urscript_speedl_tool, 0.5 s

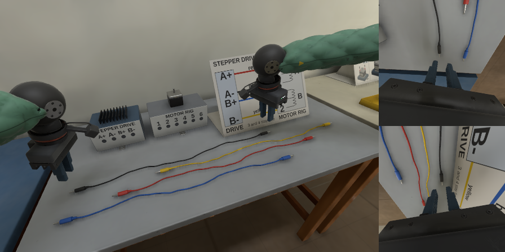R 259 351 524, 20 97 11, -48 0 88, 22. L -361 343 297, -22 97 -3, 10 -1 -100, 22. Camera 444, -4 58 81, 100 7 0

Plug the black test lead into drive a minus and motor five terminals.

speedl(in_tool([0.008, 0.002, 0.086, 0.07, -0.06, 0.27]), a=5) # right
rq_move(205) # right
speedl(in_tool([0.017, -0.020, 0.100, -0.09, -0.05, -0.39]), a=5) # left
rq_move(205) # left
